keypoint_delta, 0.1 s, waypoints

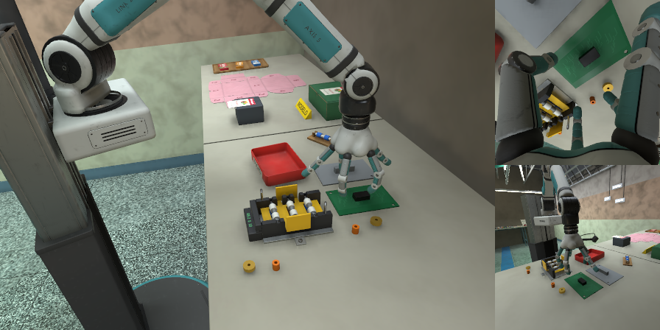R 220 473 665, 1 100 0, 8 0 -100, 100, tips 0 -59 147, 110 -36 132, 33 47 147, -34 46 147, -108 -35 134. Base. Camera 555, -5 52 85, 100 9 0

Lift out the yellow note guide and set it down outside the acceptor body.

R470492490502500521493500479t500489500i504499496m507510500r493510500l498499498 B500501500
